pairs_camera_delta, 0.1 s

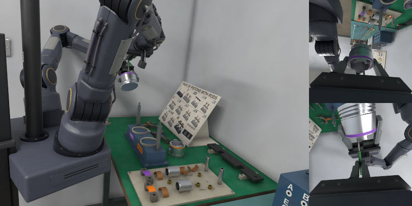R -109 -195 965, -47 19 86, -88 -6 -47, 7. L -111 -100 941, 45 55 -70, 86 -4 51, 72. Base. Camera 484, 10 -96 -25

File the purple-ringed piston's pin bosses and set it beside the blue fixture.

R: position x=-16 y=+1 z=-10 rotation rx=+3.3 ry=-2.9 rz=-5.3 grip=-7 | L: position x=+0 y=+0 z=+0 rotation rx=-0.1 ry=+0.0 rz=-0.1 grip=-10 | base forward=+0 left=+0 turn_left=+0.0
